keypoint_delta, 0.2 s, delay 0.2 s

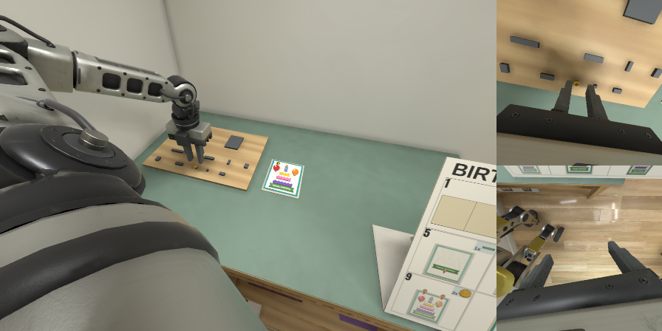R 388 286 -104, 0 100 0, 100 0 -7, 100. L -160 421 475, 0 100 0, 95 0 -31, 26. Base. Head 49 44. Camera 1323, 0 69 72, 100 0 0

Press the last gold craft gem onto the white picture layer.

R500500500 L496512500 B500500500 E500500
